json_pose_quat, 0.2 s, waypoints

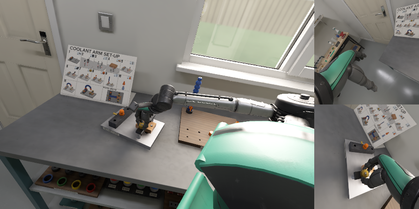R 422 -444 80, -1 -1 -100, 93 -37 0, 19, tips 15 28 124, 24 62 125, 6 61 125, -10 42 57, -22 41 51. L 556 -38 488, 0 0 -100, -100 0 0, 96, tips 15 12 123, 21 -106 124, 4 -106 125, -13 -107 122, -28 -104 102. Base. Head -53 26. Camera 135 -73 489, 45 -72 -53, -79 -60 14
{"right": {"position": [0.422, -0.444, 0.080], "rotation": [0.001, 0.827, 0.562, -0.005], "gripper": 0.019, "thumb": [0.015, 0.028, 0.124], "index": [0.024, 0.062, 0.125], "middle": [0.006, 0.061, 0.125], "ring": [-0.010, 0.042, 0.057], "little": [-0.022, 0.041, 0.051]}, "left": {"position": [0.556, -0.038, 0.488], "rotation": [0.001, 0.707, -0.707, 0.000], "gripper": 0.096, "thumb": [0.015, 0.012, 0.123], "index": [0.021, -0.106, 0.124], "middle": [0.004, -0.106, 0.125], "ring": [-0.013, -0.107, 0.122], "little": [-0.028, -0.104, 0.102]}, "base": [0.000, 0.000, 0.000], "head": [-0.932, 0.460]}

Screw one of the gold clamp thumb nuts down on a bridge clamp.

{"right": {"position": [0.423, -0.446, 0.080], "rotation": [0.003, 0.937, 0.350, -0.005], "gripper": 0.005, "thumb": [0.016, 0.043, 0.120], "index": [0.022, 0.052, 0.122], "middle": [0.006, 0.054, 0.122], "ring": [-0.010, 0.041, 0.057], "little": [-0.021, 0.042, 0.051]}, "left": {"position": [0.555, -0.038, 0.488]}, "base": [0.000, 0.000, -0.001]}
